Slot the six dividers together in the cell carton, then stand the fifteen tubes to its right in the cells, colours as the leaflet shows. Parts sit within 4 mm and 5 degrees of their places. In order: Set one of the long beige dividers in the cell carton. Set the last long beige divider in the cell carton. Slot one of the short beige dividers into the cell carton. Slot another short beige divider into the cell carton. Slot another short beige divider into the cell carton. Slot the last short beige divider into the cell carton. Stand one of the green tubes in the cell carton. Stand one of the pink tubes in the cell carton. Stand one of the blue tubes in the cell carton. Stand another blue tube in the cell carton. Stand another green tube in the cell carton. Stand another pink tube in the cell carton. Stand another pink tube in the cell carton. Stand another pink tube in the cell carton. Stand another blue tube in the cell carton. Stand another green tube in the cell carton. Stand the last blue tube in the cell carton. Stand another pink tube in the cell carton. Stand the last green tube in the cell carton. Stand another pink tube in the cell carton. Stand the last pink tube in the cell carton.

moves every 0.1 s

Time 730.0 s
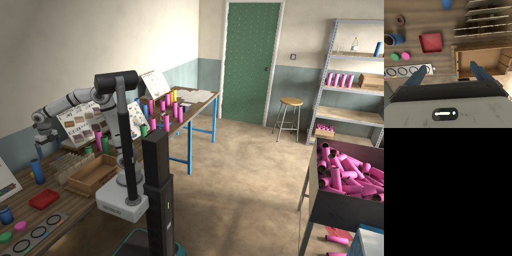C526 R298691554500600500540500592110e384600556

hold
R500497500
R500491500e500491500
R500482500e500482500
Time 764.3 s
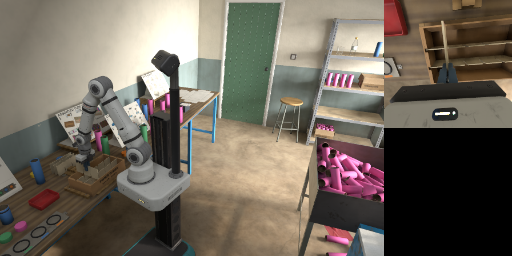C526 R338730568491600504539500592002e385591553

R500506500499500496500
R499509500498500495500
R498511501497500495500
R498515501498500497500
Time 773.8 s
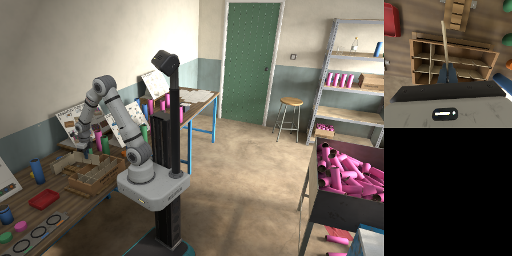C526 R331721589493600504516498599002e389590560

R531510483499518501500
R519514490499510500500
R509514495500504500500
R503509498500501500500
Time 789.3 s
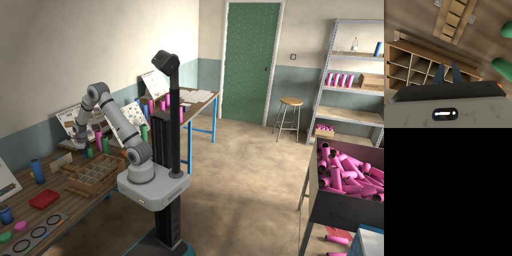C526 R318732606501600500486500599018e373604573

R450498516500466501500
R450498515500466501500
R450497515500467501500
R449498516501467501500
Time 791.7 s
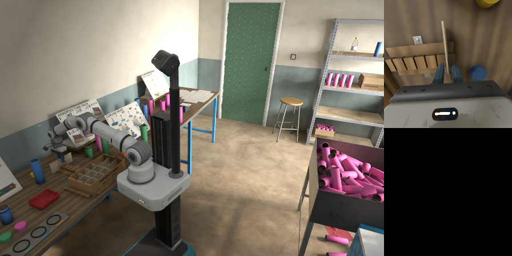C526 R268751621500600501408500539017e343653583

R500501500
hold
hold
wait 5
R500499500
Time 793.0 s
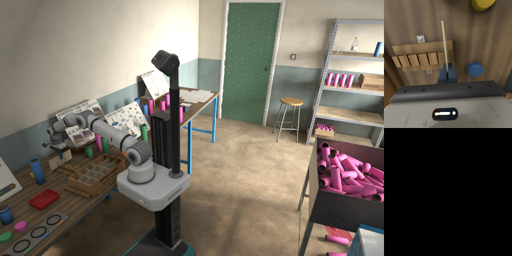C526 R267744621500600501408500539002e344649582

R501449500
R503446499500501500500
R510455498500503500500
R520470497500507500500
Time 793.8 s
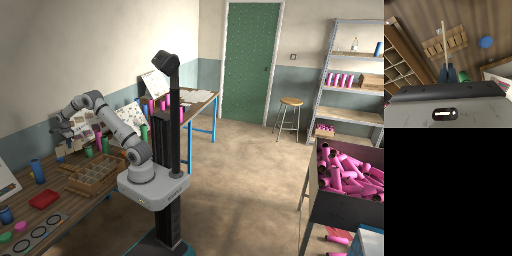C526 R292719618498600502429497570002e361617578

R558501492499534502500
R556501493499535502500
R555500493499534501500
R554500492499534501500
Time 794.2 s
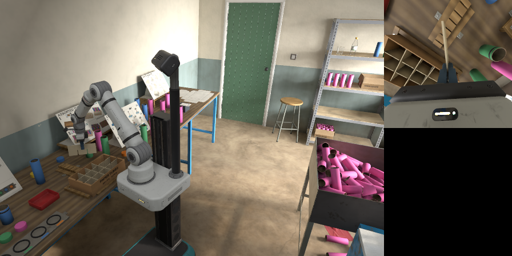C526 R316720615495600502473497596002e376603575

R556500492499534502500
R558500492499534502500
R560501493499532502500
R559503492498529502500
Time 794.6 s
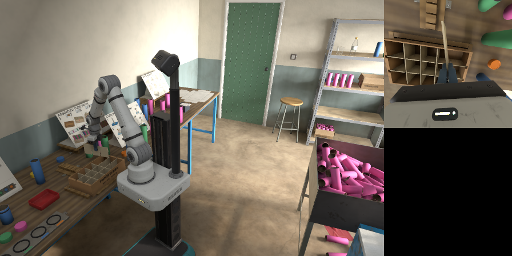C526 R341720612492600504522498598002e390593571

R549507493498521501500
R536512495499513500500
R520515498500507500500
R509514499
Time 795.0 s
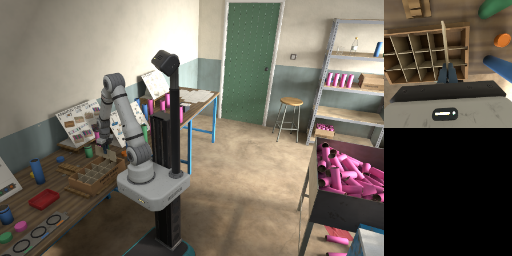C526 R355726610492600504539500592002e397590571

R503508500
hold
hold
hold
R500504500
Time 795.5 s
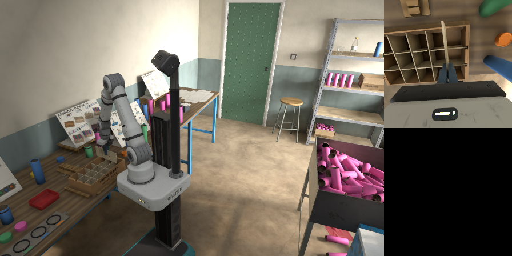C526 R355727610492600504539500592002e396591573

R500507499
R500509499
R501507499
R503505499
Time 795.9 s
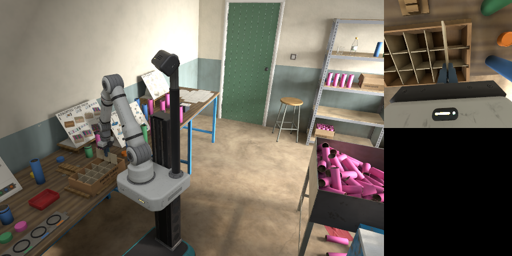C526 R355731610492600504539500592002e394592574

R504503499500500499500
R502503499499500498500
R500505500498500496500
R498509500498500495500
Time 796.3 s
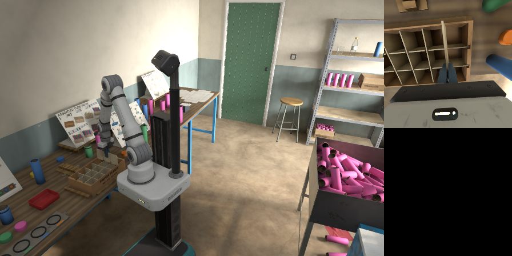C526 R356732610496600502539500592002e393594576

R498512500498500495500
R498515501498500497500
R499518501499500498500
R500522500
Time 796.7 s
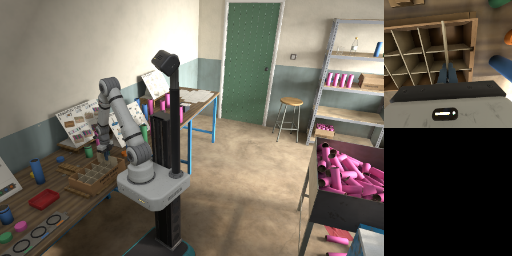C526 R355739610500600500539500592002e387598580

R499524500
R499524500
R500523500
R500518500
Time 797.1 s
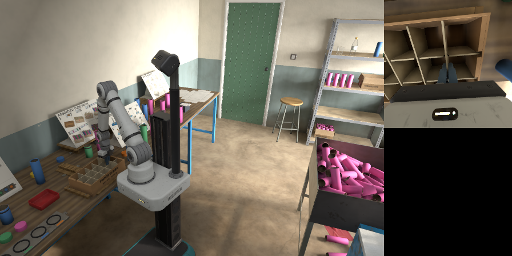C526 R355750610500600500539500592002e381605585

R500513500
R500508500
R500504500
R500502500
hold
hold
R500500500
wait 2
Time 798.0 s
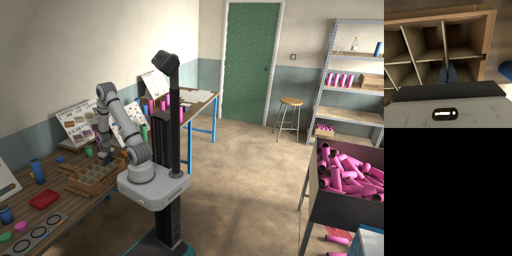C526 R355752610500600500539500592002e379607587

hold
R500500500500500500516
hold
hold
hold
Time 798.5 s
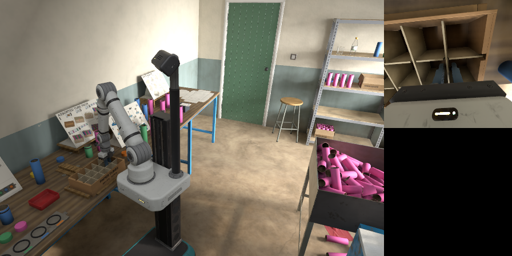C526 R355752610500600500539500592018e379607587

hold
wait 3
R500497500
R500491500
R500481500
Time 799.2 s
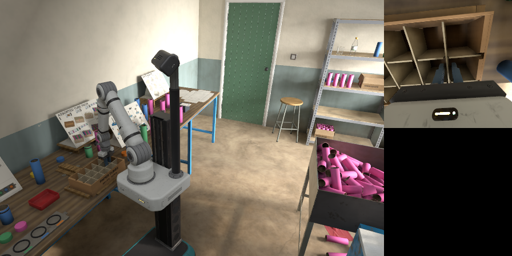C526 R355750610500600500539500592018e380606586

R500467501
R502458507500500500540
R504459518500498500540
R507465532500496500540
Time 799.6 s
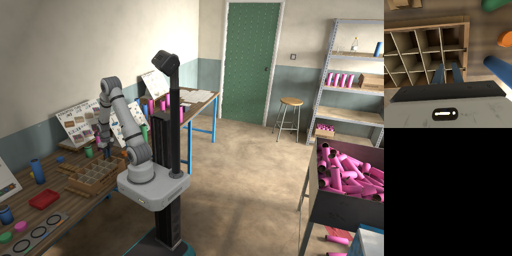C526 R356733616500600500537500593024e389597580

R510470547499493500540
R513471556500491500540
R515471559500489500538
R516472559500488499500
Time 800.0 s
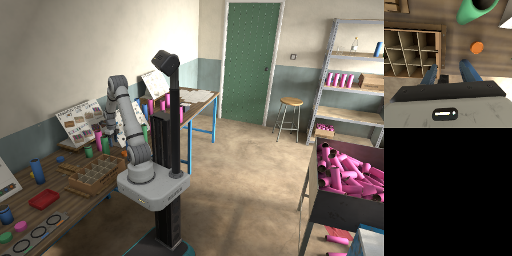C526 R361722636500600500526500597056e398596584

R518475560500487499500
R520480561501486500500
R523487561501485500500
R526492561501484500500
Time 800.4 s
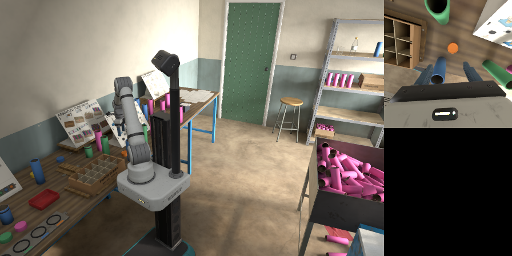C526 R370713666500600500502500600076e402601595

R529496561501484500500
R531497560501484500500
R533497559501485499500
R534497558501486499500
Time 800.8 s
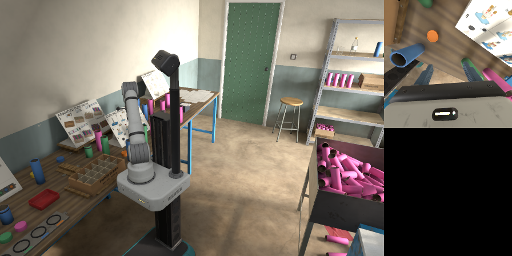C526 R382711688500600500481500598076e407611609

R536497556500487500500
R535498552500489500500
R530502543501492500500
R521505532501495500500
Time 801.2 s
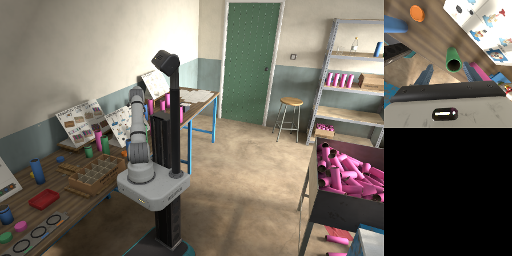C526 R397711712500600500465500594076e413627623

R513508519501497500500
R506508510
R502504504
hold
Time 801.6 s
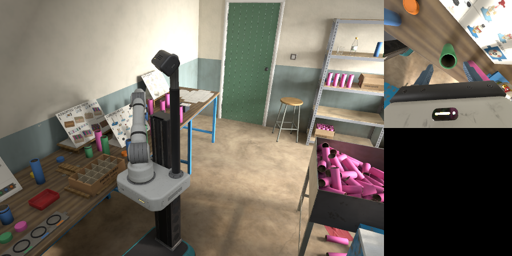C526 R400713716500600500463500593076e415633627

R500500499
hold
hold
R499508500
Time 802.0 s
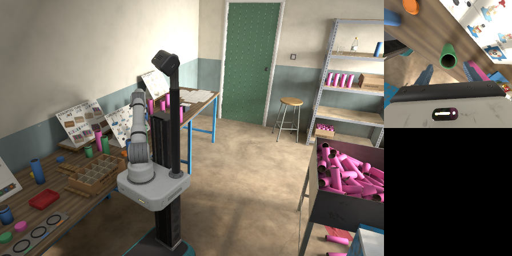C526 R400713716500600500463500593076e415633627

R499518500500500500494
R499529500
R500533501
R500530500
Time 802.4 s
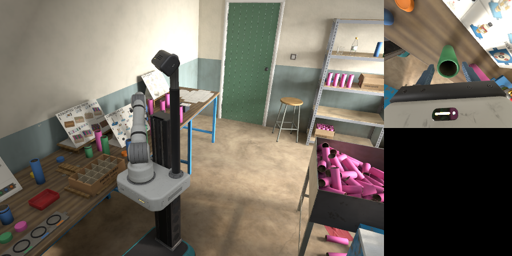C526 R400726717500600500463500593070e414638629

R500522500500500500481
R500511499
R500503499
hold
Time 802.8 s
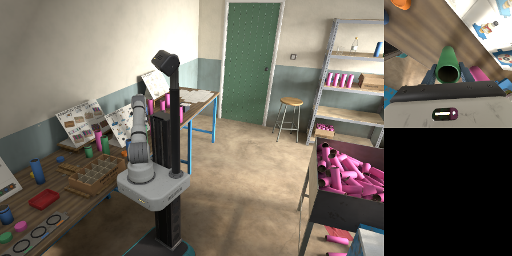C526 R400730716500600500463500593053e414640630

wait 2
R500498500
R500492500
R500482500
R500466500
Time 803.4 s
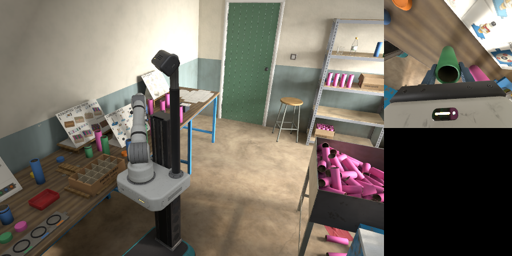C526 R400727717500600500463500593053e414638630

R500451500
R500439500
R499433500
R499431500
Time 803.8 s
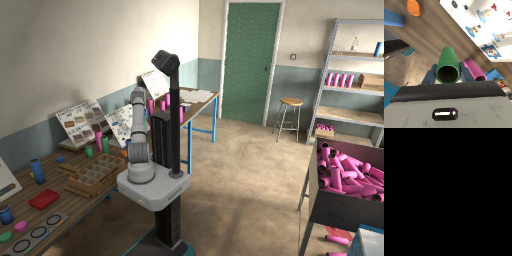C526 R400702717500600500463500593053e415631626

R499432499
R499440497
R497450493
R491467482
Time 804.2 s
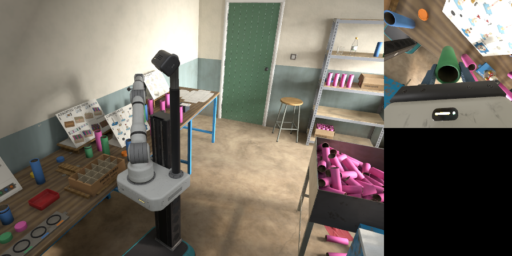C526 R399676715500600500463500593053e415627624

R485481469
R479491453
R475496442
R472499437
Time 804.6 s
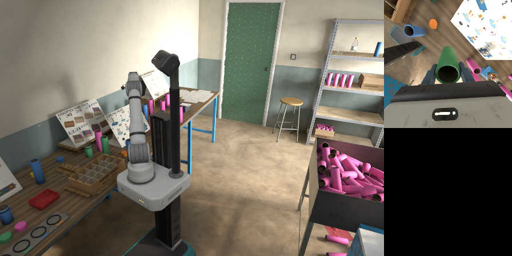C526 R393672700500600500463500593053e413607607

R471499436
R471499436
R472499437
R472500437
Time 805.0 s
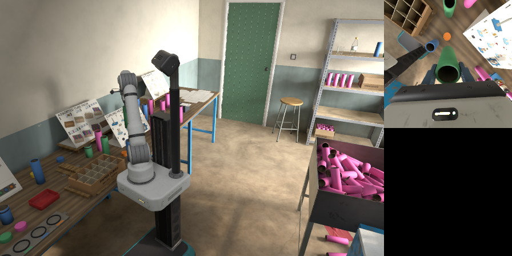C526 R379671669500600501463499593053e412592585

R471500437
R471501436
R472504436
R472510438
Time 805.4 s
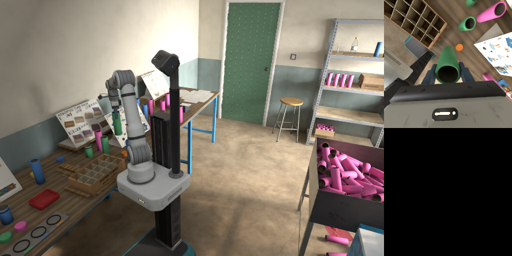C526 R368673642500600501463499593053e413584566

R472515439
R472518440
R472519439
R472519439
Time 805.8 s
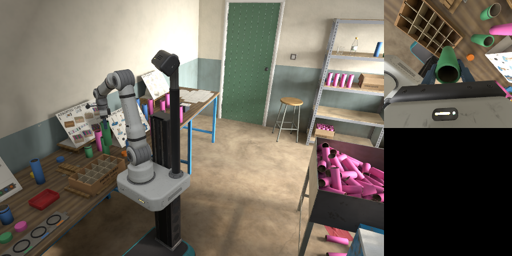C526 R356680615500600501463499593053e414582555

R472519439
R471519440
R472520441
R475521447
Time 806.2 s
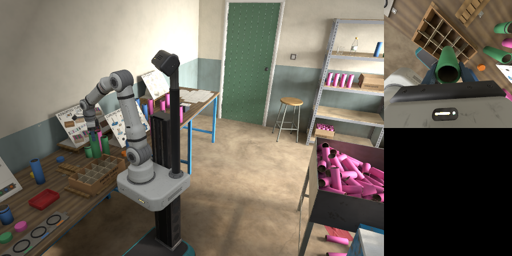C526 R346687593500600501463499593053e413581549

R479523456
R486528472
R492532486
R496528495
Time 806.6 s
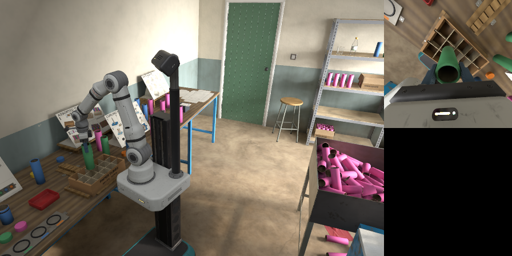C526 R340698576500600501463499593053e405583549

R498519498
R500509499
hold
hold
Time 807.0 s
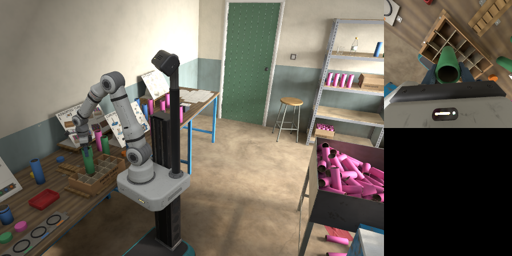C526 R339705575500600500463500593053e402584550

R500503501
R501507501
R501510501
R500511501
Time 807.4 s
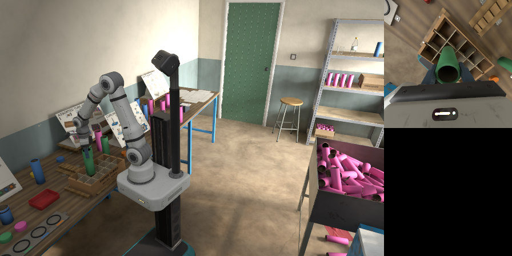C526 R339709576500600500463500593053e400584551

R500510500
R500509500
hold
hold
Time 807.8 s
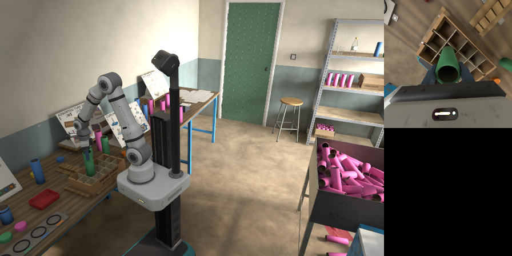C526 R339712576500600500463500593053e398585552

hold
hold
R500508500
R500517500
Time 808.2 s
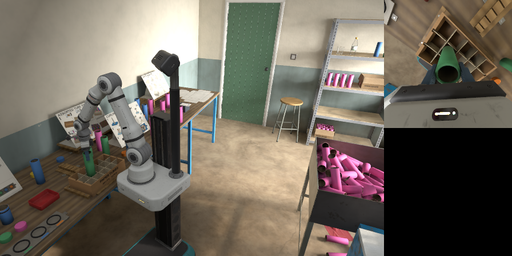C526 R339713576500600500463500593053e397586553

R500529500
R500536500
R500533500
R500523500
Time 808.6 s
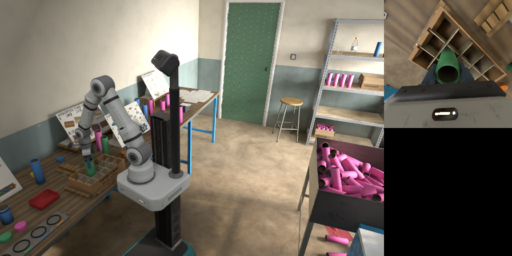C526 R339727576500600500463500593053e387591557

R501512499
R501505499500500500513
hold
hold
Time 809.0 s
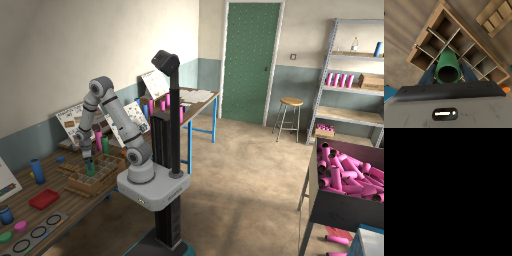C526 R339730576500600500463500593066e384592558

hold
R500500500
hold
R500499500
R500492500
R500483501
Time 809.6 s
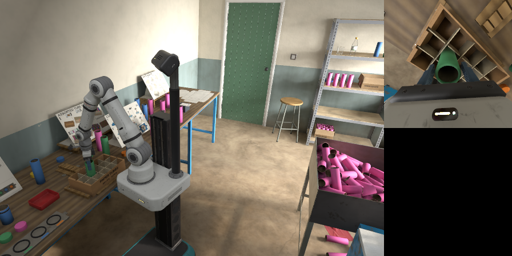C526 R339729576500600500463500593066e385591557

R499470502
R499460504500500500510
R497462513500501500500
R495471526500503500500
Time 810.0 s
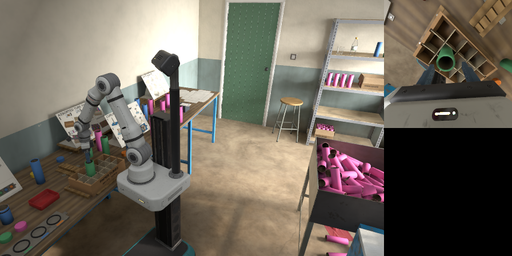C526 R339714578500600500463499593073e395586554

R490480543499505500500
R487485557500506500500
R487487564500507500500
R487488565500509500500
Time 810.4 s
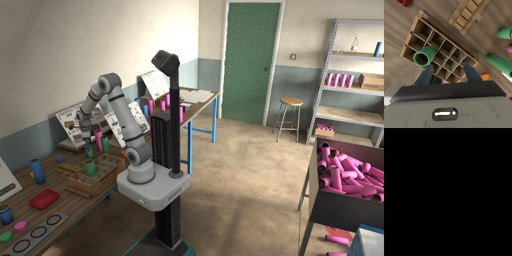C526 R334706600500600499471500596076e394589562

R486488566501510500500
R486487566501510499500
R486487566501511499500
R485488566501511500500
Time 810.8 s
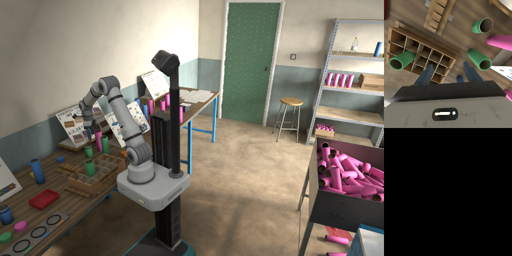C526 R327700629500600500487500599076e388596576

R485488565501511500500
R486487565501511500500
R486487566501510501500
R486488565500509501500
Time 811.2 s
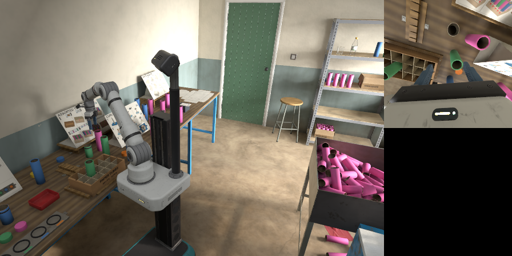C526 R321695657500600500502500600076e381609592

R487489559500508500500
R488491553501507500500
R490497543501505500500
R492505534501503500500
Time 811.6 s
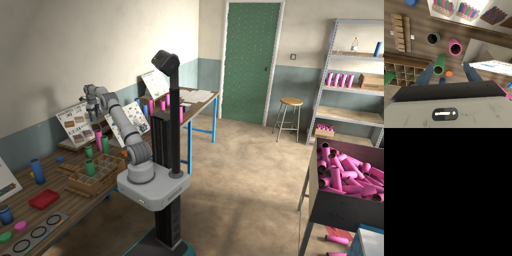C526 R316691678500600500512500599076e374631608

R494511523
R496514511
R498511503
hold
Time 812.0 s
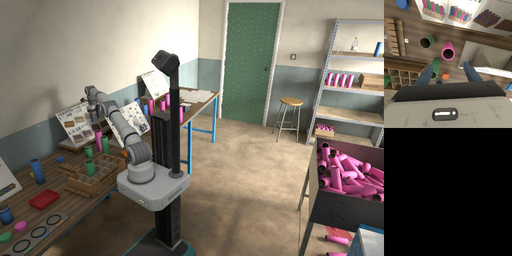C526 R314696686500600500514500599076e371644613

R499501500500501500500
hold
R500500500
hold
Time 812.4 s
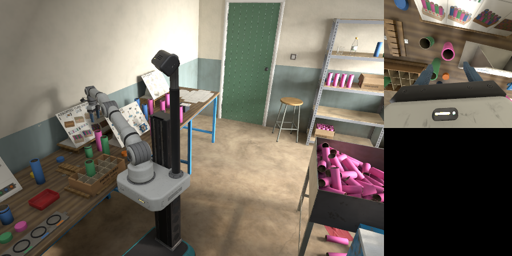C526 R314696686500600500515500599076e371645613

R500504500
R500511500
R500523500
R500534500
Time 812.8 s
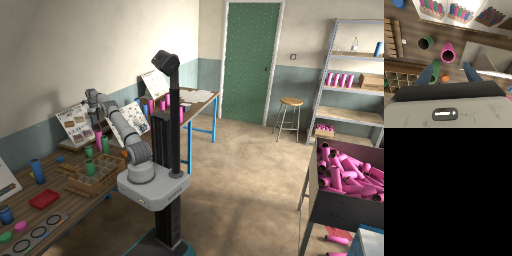C526 R314703686500600500515500599076e371644613

R500543500
R500547500500500500494
R500544500
R500537500
